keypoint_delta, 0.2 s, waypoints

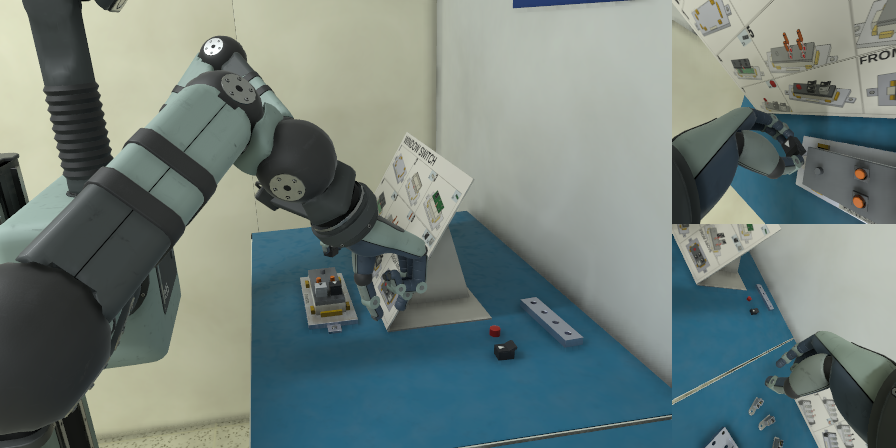R 40 284 513, 1 100 0, 88 -1 48, 8, tips 12 25 105, 13 54 105, 5 36 62, -8 34 55. L -34 431 1033, -8 99 -11, -48 -14 -87, 25, tips 12 -20 104, 20 -58 105, 5 -58 105, -9 -36 47. Base. Camera 517, -2 35 94, 100 6 0

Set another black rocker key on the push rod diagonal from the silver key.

R500500500504500502496500498t500500500i500500500m500500500r500500500 L498499481518503509495499487t501487497i499507498m500507497r500500501 B500500500
